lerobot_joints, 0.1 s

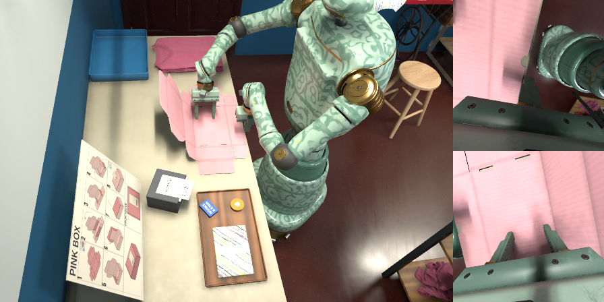R joints 57 35 -69 94 93 -81 -9, 478 -102 17, 4 38 -92, 99 -11 0, 61. L joints 54 13 -82 109 93 -122 36, 318 -4 16, -2 -2 -100, -100 10 2, 0. Torso joints 325. Base. Camera 745 896 1123, -22 -57 -79, -97 24 10
{"right_j1.pos": 57.1, "right_j2.pos": 34.9, "right_j3.pos": -69.2, "right_j4.pos": 94.0, "right_j5.pos": 92.7, "right_j6.pos": -81.1, "right_j7.pos": -9.5, "right_grip.pos": 55, "left_j1.pos": 54.2, "left_j2.pos": 13.4, "left_j3.pos": -81.7, "left_j4.pos": 108.9, "left_j5.pos": 92.6, "left_j6.pos": -122.2, "left_j7.pos": 35.6, "left_grip.pos": 0, "t1.pos": 324.8, "forward.pos": 0.0, "left.pos": 0.0, "turn_left.pos": 0.0}

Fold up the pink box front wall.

{"right_j1.pos": 56.3, "right_j2.pos": 34.4, "right_j3.pos": -69.4, "right_j4.pos": 92.9, "right_j5.pos": 91.5, "right_j6.pos": -80.3, "right_j7.pos": -10.3, "right_grip.pos": 55, "left_j1.pos": 53.9, "left_j2.pos": 13.3, "left_j3.pos": -81.7, "left_j4.pos": 108.5, "left_j5.pos": 92.2, "left_j6.pos": -121.9, "left_j7.pos": 35.2, "left_grip.pos": 0, "t1.pos": 324.2, "forward.pos": 0.0, "left.pos": 0.2, "turn_left.pos": 0.0}
